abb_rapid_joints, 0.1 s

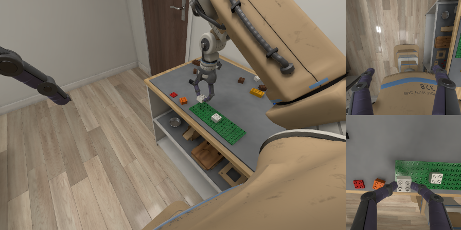R joints 123 0 129 95 48 27 -4, 397 -460 85, 0 0 -100, -100 0 0, 24, tips 0 -20 145, 0 21 146. L joints 170 -6 -120 83 -60 81 -90, 278 51 399, 0 0 -100, 0 -100 0, 126, tips 0 75 146, 0 -74 147. Torso joints 444. Base. Head -38 48. Camera 88 -50 511, 53 -41 -74, -62 -79 0
T_ROB_R: MoveAbsJ [122.6,-0.3,129.3,95.3,48.5,26.7,-4.4], vmax, fine, tool0;
T_ROB_R: g_MoveTo 24.3;
T_ROB_R: Set_thumb [0.0,-19.6,144.7];
T_ROB_R: Set_index [0.0,21.4,145.9];
T_ROB_L: MoveAbsJ [169.6,-6.1,-119.8,83.0,-60.5,80.9,-90.0], vmax, fine, tool0;
T_ROB_L: g_MoveTo 126.1;
T_ROB_L: Set_thumb [0.0,74.6,146.0];
T_ROB_L: Set_index [0.0,-74.1,146.5];
Set_torso [443.9];
Set_base [0.0,0.0,0.0];
Set_head [-38.0,47.9];

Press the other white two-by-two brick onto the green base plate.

T_ROB_R: MoveAbsJ [122.3,-0.2,129.3,95.3,48.4,26.5,-4.4], vmax, fine, tool0;
T_ROB_R: g_MoveTo 9.8;
T_ROB_R: Set_thumb [0.0,11.1,127.5];
T_ROB_R: Set_index [0.0,-24.8,116.8];
T_ROB_L: MoveAbsJ [169.6,-6.2,-119.8,82.9,-60.4,80.9,-90.1], vmax, fine, tool0;
